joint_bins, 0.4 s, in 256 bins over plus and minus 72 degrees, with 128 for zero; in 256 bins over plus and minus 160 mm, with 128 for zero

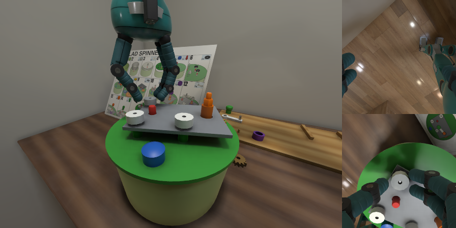R joints 100 46 -72 104 99 -90 162, 417 -56 163, 0 1 -100, 13 -99 -1, 25, tips 0 -22 146, 12 20 146, -12 21 147. L joints 90 128 -55 127 -56 101 -63, 233 419 302, 1 0 -100, -1 -100 0, 112, tips 0 65 146, 12 -64 147, -12 -64 147. Torso joints 478. Base. Head -18 24. Camera 196 -29 215, 87 -28 -41, -31 -95 0

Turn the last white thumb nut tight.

125 127 133 126 127 124 51 52 128 128 128 128 128 128 128 128 128 128 128 128 128 128 128 128 227 128 128 128 128 128 128 128 128 128 128 128 128 128 128 128
